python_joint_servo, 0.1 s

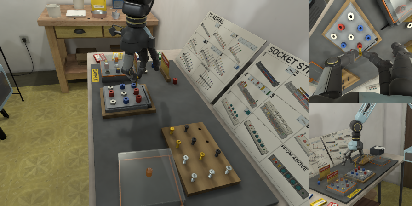R joints -23 31 20 118 -18 32 6, 507 373 131, 3 4 -100, 65 76 5, 9, tips 0 -17 175, 30 96 176, 0 15 177, -30 94 177. Torso joints 567. Camera 434 -233 483, 19 77 -61, 98 -18 7
arm.servo_j([-0.397, 0.539, 0.355, 2.055, -0.321, 0.553, 0.105])
arm.gripper.move(0.009)
arm.move_thumb(0.000, -0.017, 0.175)
arm.move_index(0.030, 0.096, 0.176)
arm.move_middle(0.000, 0.015, 0.177)
arm.move_ring(-0.030, 0.094, 0.177)
torso.move(0.567)

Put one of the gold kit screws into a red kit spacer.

arm.servo_j([-0.406, 0.552, 0.345, 2.060, -0.330, 0.533, 0.114])
arm.gripper.move(0.000)
arm.move_thumb(0.000, -0.010, 0.173)
arm.move_index(0.030, 0.095, 0.176)
arm.move_middle(0.000, 0.004, 0.173)
